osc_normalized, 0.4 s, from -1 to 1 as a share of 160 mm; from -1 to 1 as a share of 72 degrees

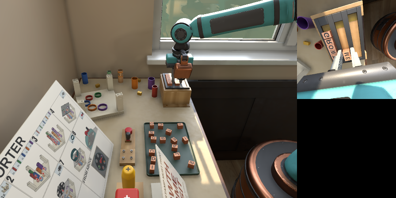R 673 -250 103, 0 -1 -100, -100 1 0, 24. Camera 871 588 572, -7 -82 -56, -100 6 3

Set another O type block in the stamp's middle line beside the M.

[0.111, 0.175, 0.190, 0.001, 0.001, -0.161, 0.57]
